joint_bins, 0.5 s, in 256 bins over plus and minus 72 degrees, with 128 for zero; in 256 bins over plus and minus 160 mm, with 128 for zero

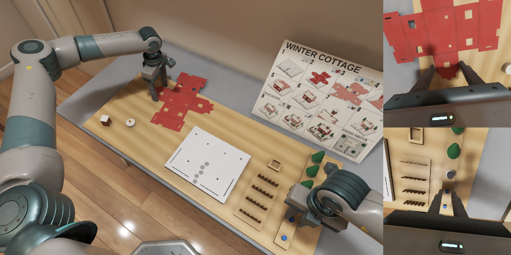R joints 96 39 -102 122 -91 80 -106, 501 -157 56, 1 0 -100, 15 -99 0, 29. L joints 95 65 -106 86 93 -78 -50, 602 530 24, 0 0 -100, -94 -33 0, 81. Torso joints 626. Base. Camera 212 -34 759, 39 38 -84, 67 -74 -2

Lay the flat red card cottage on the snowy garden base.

128 128 128 128 128 128 128 58 128 130 128 126 128 128 127 149 128 128 128 128
